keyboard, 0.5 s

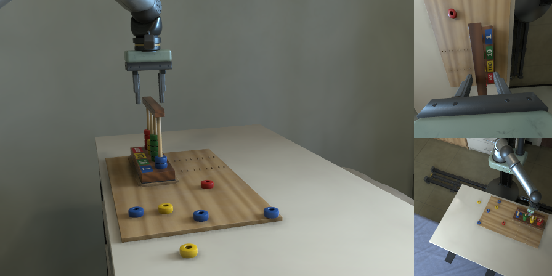R -148 175 1135, 0 100 0, -96 0 -27, 49. Base. Camera 371, 0 24 97, 100 2 0

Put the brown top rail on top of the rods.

> a69 r35 s36 z23
